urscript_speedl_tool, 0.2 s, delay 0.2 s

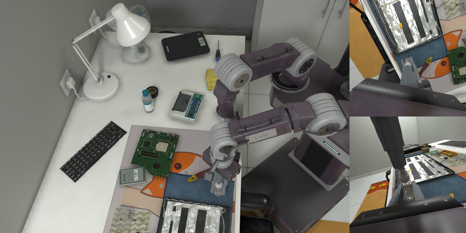R 65 1069 423, -22 37 -90, -97 0 24, 28. L 68 984 430, -1 100 0, -70 -1 72, 0. Camera 1109, -7 82 57, 100 8 0

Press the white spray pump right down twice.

speedl(in_tool([0.037, 0.004, -0.013, 0.00, 0.00, 0.00]), a=5) # right
rq_move(205) # right
speedl(in_tool([0.006, -0.011, -0.113, -0.04, 0.06, 0.00]), a=5) # left
rq_move(220) # left
